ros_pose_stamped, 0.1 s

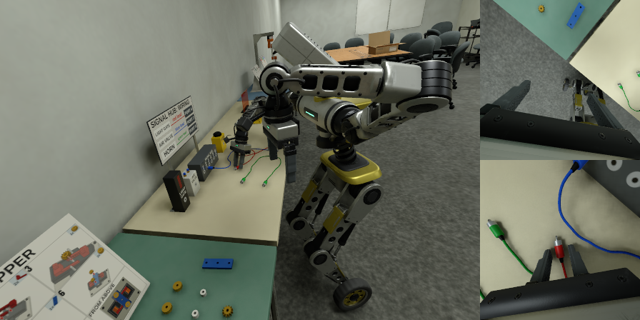R 416 -201 19, 30 17 -94, 49 -87 0, 32. L 374 369 306, 0 0 -100, 0 -100 0, 110. Base. Camera 535 848 599, -11 -88 -46, -97 20 -14
right_pose: {position: {x: 0.4164, y: -0.2011, z: 0.0187}, orientation: {x: -0.952, y: -0.252, z: -0.168, w: 0.045}}
right_gripper: {position: 0.0321}
left_pose: {position: {x: 0.3740, y: 0.3693, z: 0.3064}, orientation: {x: -1.000, y: -0.001, z: 0.000, w: 0.000}}
left_gripper: {position: 0.1100}
base: {forward: 0.0000, left: 0.0000, turn_left: 0.000}

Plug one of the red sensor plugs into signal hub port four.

right_pose: {position: {x: 0.4175, y: -0.2004, z: 0.0166}, orientation: {x: -0.952, y: -0.252, z: -0.169, w: 0.044}}
left_pose: {position: {x: 0.3738, y: 0.3693, z: 0.3064}, orientation: {x: -1.000, y: -0.001, z: 0.000, w: 0.000}}
base: {forward: 0.0001, left: 0.0000, turn_left: 0.000}
